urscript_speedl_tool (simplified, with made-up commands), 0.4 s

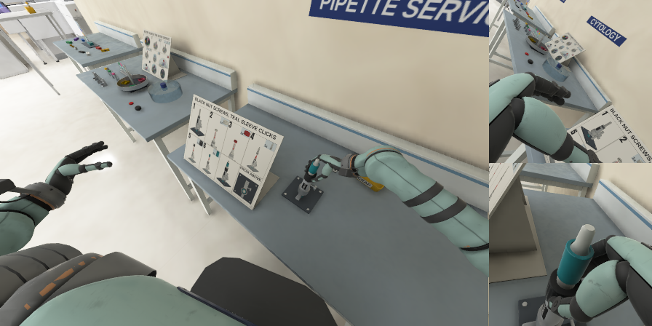R 213 464 325, -46 88 -8, -16 1 99, 28, tips 13 20 104, 18 61 105, 3 60 105. L -362 294 279, 76 9 64, 64 -8 -76, 81, tips 13 10 103, 18 -89 104, 3 -89 105. Base. Camera 623, -2 77 64, 100 3 0

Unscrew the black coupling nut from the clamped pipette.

right: speedl(in_tool([0.002, 0.005, -0.004, 1.00, 0.01, -1.86]), a=5)
right: rq_move(215)
right: set_thumb([0.000, 0.000, 0.000])
right: set_index([0.000, 0.000, 0.000])
right: set_middle([0.000, 0.000, 0.000])
left: speedl(in_tool([-0.001, -0.002, 0.000, 0.00, 0.00, 0.00]), a=5)
left: rq_move(0)
left: set_thumb([0.000, 0.000, 0.000])
left: set_index([0.000, 0.000, 0.000])
left: set_middle([0.000, 0.000, 0.000])
set_base([0.000, 0.000, 0.000])
